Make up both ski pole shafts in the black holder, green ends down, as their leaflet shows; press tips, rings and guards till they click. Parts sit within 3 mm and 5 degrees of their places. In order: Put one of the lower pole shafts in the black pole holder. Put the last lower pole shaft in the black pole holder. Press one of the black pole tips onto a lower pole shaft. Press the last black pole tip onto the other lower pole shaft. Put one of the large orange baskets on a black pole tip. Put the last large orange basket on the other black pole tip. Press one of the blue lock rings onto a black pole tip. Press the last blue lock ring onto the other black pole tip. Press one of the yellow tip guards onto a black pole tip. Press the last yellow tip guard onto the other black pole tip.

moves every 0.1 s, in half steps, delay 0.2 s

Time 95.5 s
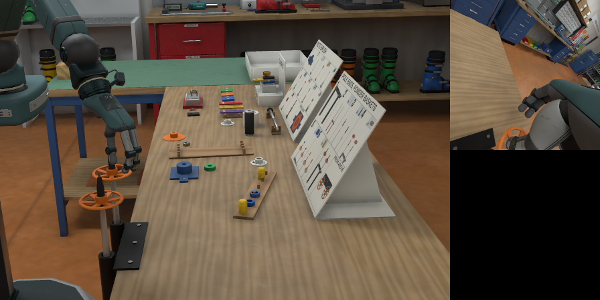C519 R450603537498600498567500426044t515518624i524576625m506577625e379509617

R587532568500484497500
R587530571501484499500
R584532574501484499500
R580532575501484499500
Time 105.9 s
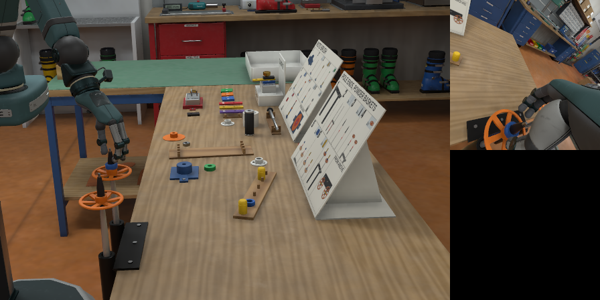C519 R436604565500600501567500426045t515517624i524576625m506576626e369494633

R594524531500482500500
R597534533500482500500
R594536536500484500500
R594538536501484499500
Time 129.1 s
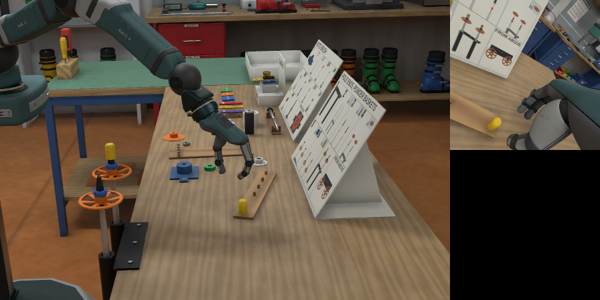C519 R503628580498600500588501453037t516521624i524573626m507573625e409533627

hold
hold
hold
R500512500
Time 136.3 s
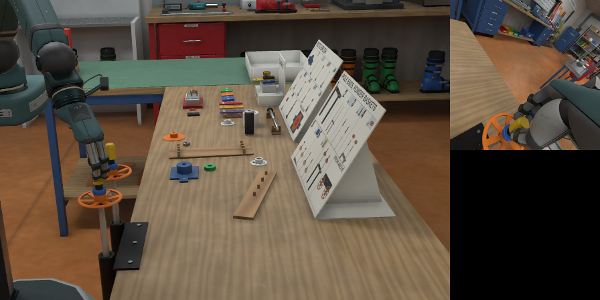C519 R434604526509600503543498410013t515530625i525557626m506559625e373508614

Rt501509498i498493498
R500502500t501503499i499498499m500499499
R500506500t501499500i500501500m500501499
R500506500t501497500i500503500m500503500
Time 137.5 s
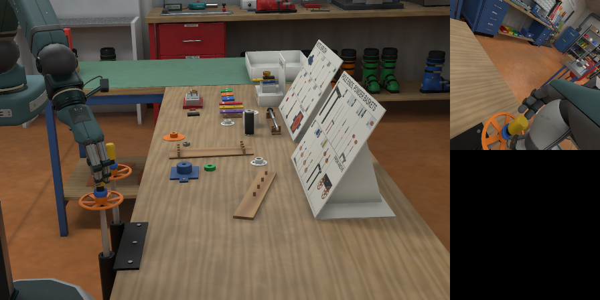C519 R435605526509600503543498410038t515520625i523574625m506573625e373508613

R497436500
R496420499
R497428500
R499450499
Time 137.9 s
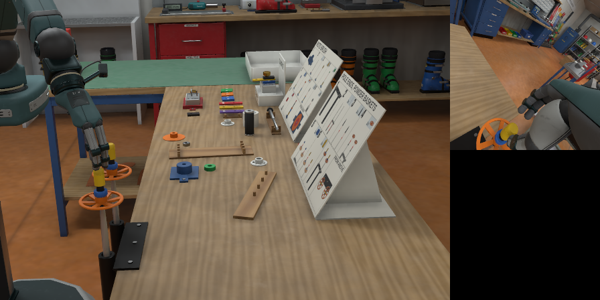C519 R434590526509600502543498410038t515520625i524573625m506573625e371504617

R500474500
hold
R500500500
hold
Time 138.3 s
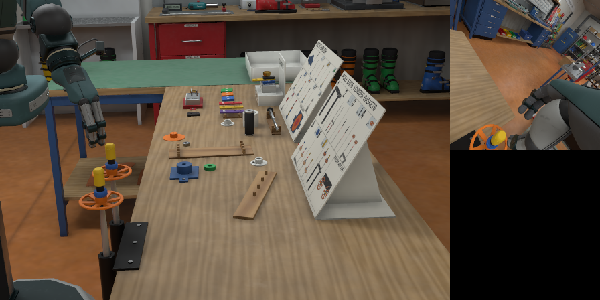C519 R434585526509600503543498410038t515520625i524573625m506573625e369502619

hold
hold
hold
hold
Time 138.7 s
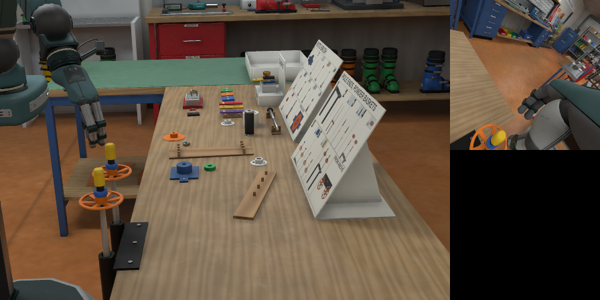C519 R434586526509600503543498410038t515520625i524573625m506573625e369502619

hold
hold
hold
hold
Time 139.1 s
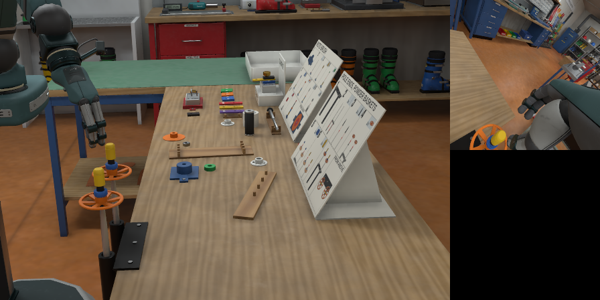C519 R434586526509600503543498410038t515520625i524573625m506573625e369502619

hold
hold
hold
hold
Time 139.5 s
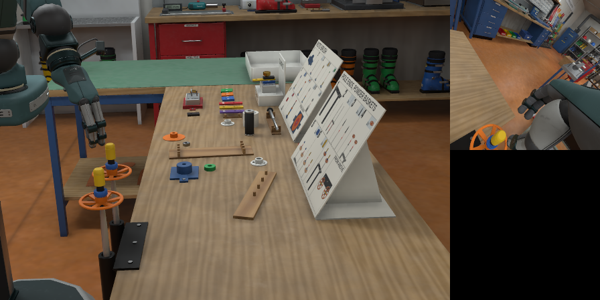C519 R434586526509600503543498410038t515520625i524573625m506573625e369502619

hold
hold
hold
hold
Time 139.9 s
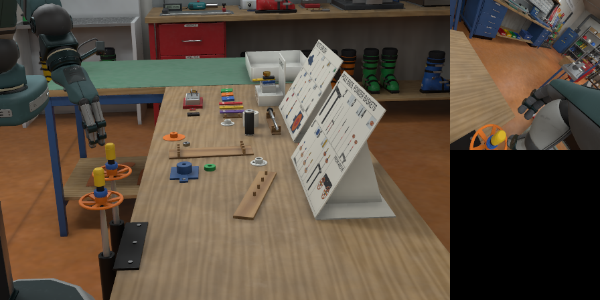C519 R434586526509600503543498410038t515520625i524573625m506573625e369502619

done
